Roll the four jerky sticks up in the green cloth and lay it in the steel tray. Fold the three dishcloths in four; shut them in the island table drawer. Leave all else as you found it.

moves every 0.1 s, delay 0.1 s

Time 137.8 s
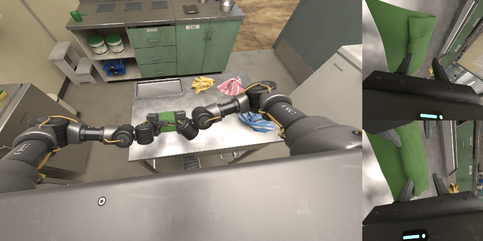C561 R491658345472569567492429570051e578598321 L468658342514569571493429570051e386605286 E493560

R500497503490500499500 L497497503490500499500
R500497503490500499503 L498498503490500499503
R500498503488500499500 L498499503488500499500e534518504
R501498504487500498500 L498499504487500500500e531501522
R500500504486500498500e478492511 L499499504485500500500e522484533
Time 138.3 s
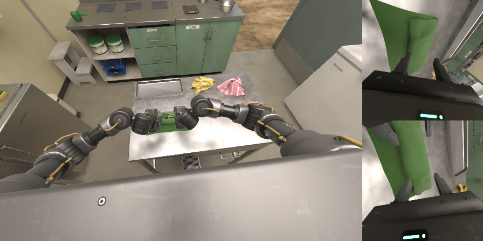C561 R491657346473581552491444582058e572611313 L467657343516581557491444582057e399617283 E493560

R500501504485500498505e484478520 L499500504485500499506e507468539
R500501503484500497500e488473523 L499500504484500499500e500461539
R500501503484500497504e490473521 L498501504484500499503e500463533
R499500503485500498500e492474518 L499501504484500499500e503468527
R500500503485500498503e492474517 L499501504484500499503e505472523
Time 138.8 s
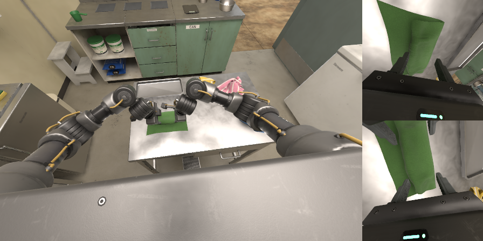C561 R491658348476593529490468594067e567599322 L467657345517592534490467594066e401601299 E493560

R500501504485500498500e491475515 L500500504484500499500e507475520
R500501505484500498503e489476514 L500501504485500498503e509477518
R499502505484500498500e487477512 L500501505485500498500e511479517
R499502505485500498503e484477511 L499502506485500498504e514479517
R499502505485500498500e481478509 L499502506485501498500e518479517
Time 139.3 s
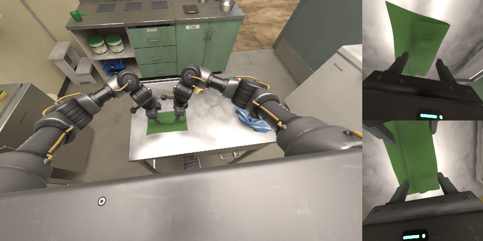C561 R491658350479598503489495599076e560587329 L467658347520598508489494599077e406589308 E493560

R500501505486500499500e480480507 L499502506486500499500e519481515
R500501503e487487504 L500501504491500499500e513488510
R500500501497500500500
hold
hold
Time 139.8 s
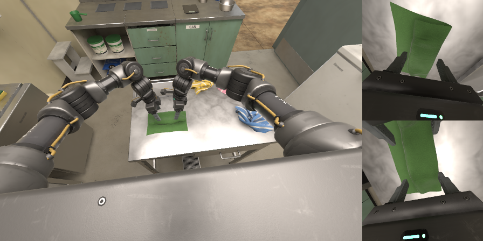C561 R491659351481597488489510599076e555581331 L467659349522597492490511599076e411584312 E493560

R500500499500500500509 L500500500501500500508
R503502500502500500500 L504502501502500498500
R506503501503500500517 L508503501504500497515e494503497
R506505501504500500500e512499501 L510505500504499496500e492503496
R505506500503500501509e511498502 L510505500504499495508e492504496
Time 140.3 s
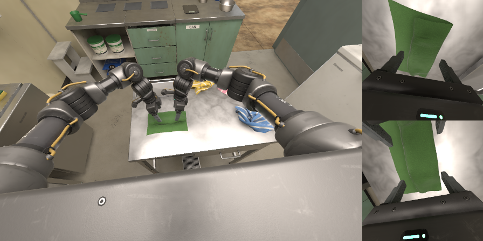C561 R492660352481598490489508599093e558582331 L469660349524597495490507599094e409585311 E493560

R503506500503500501500e509499501 L509507500504500495500e492505495
R502508500503501501500e507501500 L508508501505500496500e492505495
R499511500e502501500 L507511501503500497500e497502498
R499514499501500500500e498502499 L507513500e503503500
R498515499 L506515500
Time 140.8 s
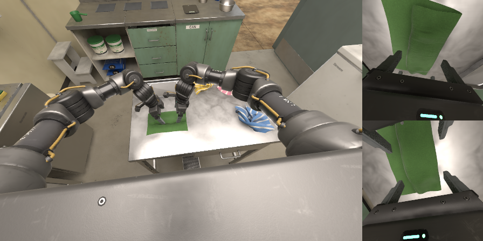C561 R493664352480598495490503599102e560582331 L473664350531595501489502599102e407587310 E493560

R497516499 L506516500
R497514500 L504514500
R497510500 L502510500
R498506499 L501505500
L501502500
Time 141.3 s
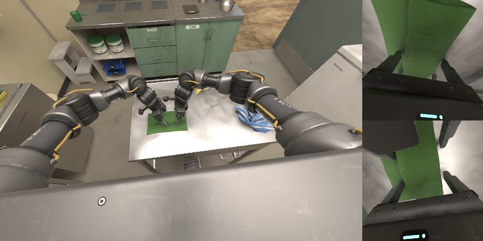C561 R492671351480598495489503599102e557585329 L475671350531595501489502599102e410590309 E493560

R500500500
R500499500500500500497 L500500500500500500497
hold
R500500500 L500499500500500500497
R500500500500500500497
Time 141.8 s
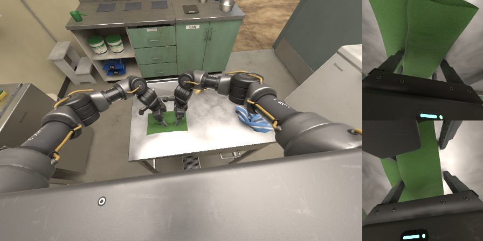C561 R491671351480598495489503599099e557585329 L475671350531595501489502599096e410590309 E493560

L500500500500500500497
R500500500500500500497 L500500500
L500500500500500500497
R500500500500500500497
L500500500500500500497
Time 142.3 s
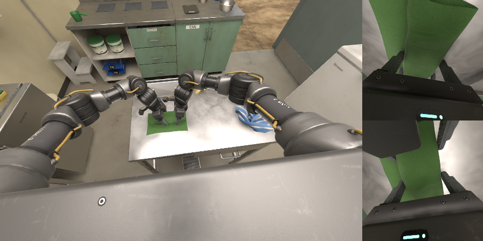C561 R491671351480598495489503599090e557585329 L475671350531595501489502599090e411590309 E493560

R500499499500500500497
L500500499500500500497
R500500500500500500497
L500500500500500500497
R500500500500500500497
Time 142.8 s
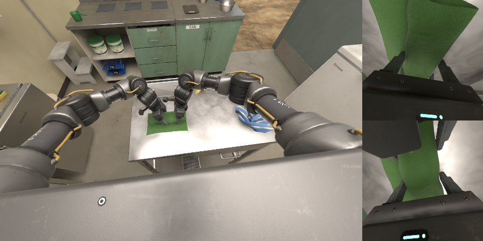C561 R491671351480598495489503599084e557585330 L475671350531595501489502599081e410590309 E493560

L500499500500500500497
R500500500500500500497
L500500500500500500497
R500500500500500500497 L500500500
L500500500500500500497
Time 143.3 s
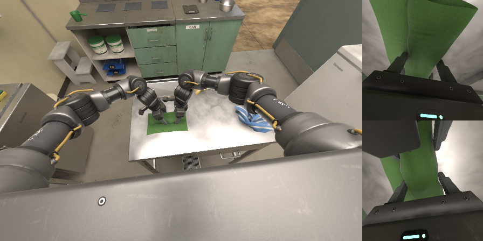C561 R491671351480598495489503599075e557585330 L475671350531595501490502599075e411590309 E493560

R500500500500500500497
L500500500501500500497
R500499499500500500497
L500500499500500500497
R500500500501500500497
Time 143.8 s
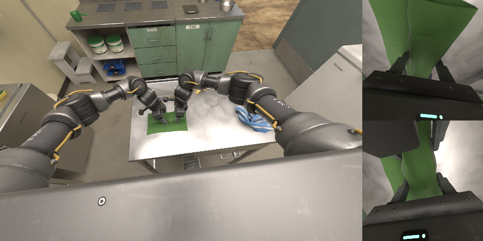C561 R491671351480598495489503599069e557585330 L475671350531595502490502599066e410590309 E493560

L501499500500500500497
R500500500500500500497
L500500500500500500497
R500500500500500500497
L500500500500500500497
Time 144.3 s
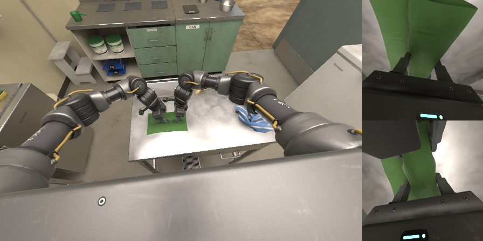C561 R491671351480598495489502599060e557585329 L475671350531595501489502599061e410590309 E493560

R500500500500500500497
L500500500500500500497
R500500499500500500497 L500500500
hold
hold
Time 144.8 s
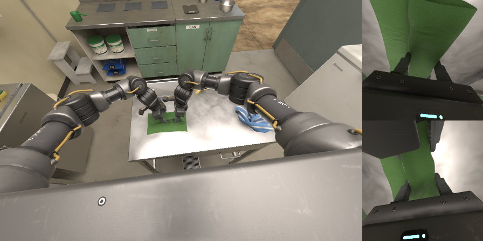C561 R491671351480598496490502599058e557585330 L475671350531595502490502599058e410590309 E493560

hold
hold
hold
R500500500500500500496 L500500500500500500496
hold
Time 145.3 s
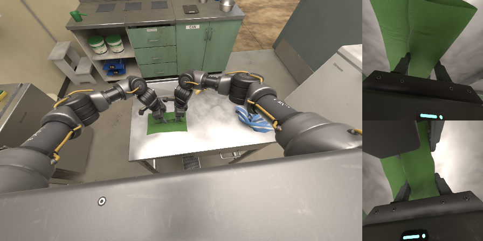C561 R491671351480598496490502599058e557585330 L475671350531595502490502599058e410590309 E493560

hold
hold
R500501499499499500496 L501501499500499500496
R500500499499499500506
L500501500
